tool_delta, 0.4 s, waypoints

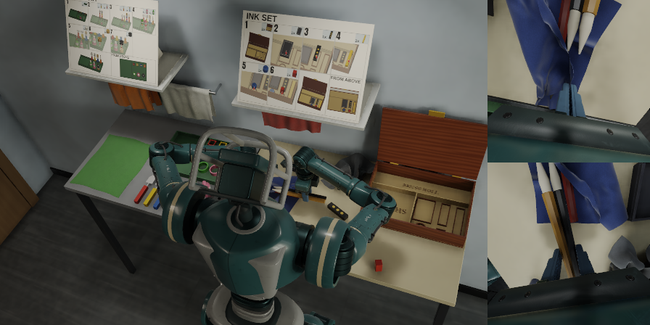R 20 1450 1083, 0 100 0, 37 0 93, 28. L -170 1471 1151, 2 100 2, -39 3 -92, 2. Base. Camera 1512, -11 75 65, 99 15 0

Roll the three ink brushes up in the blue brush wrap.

R500500500500500500494 L490479479501500500503 B500500500
